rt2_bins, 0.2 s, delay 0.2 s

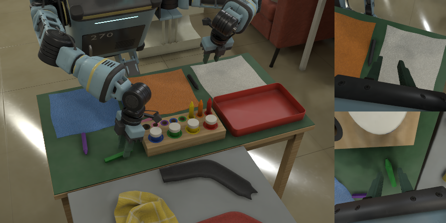R 659 -119 789, 4 -27 -96, 99 15 0, 34. L 387 316 870, -34 0 -94, 0 100 -1, 37. Base. Camera 1518 -304 1731, -70 27 -67, 35 94 1

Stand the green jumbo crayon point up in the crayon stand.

0 128 128 124 128 128 128 176 128 128 128 128 128 128 170 128 128 128
